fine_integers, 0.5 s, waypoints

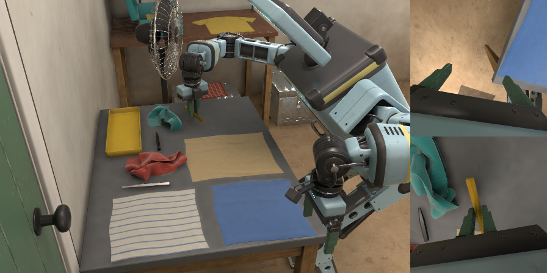R 522 -239 817, -1 -1 -100, -93 -37 1, 16. L 332 498 875, 0 0 -100, 0 -100 0, 110. Base. Camera 692 1115 1554, -13 -84 -53, -99 17 -2
52169,-23864,81713,25903,-17565,-109,1597,33210,49770,87526,-31402,15,-4,11000,0,0,0

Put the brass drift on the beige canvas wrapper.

49825,-4629,82281,22839,-21471,-69,1244,33207,49771,87519,-31405,16,-5,11000,-13,-27,0
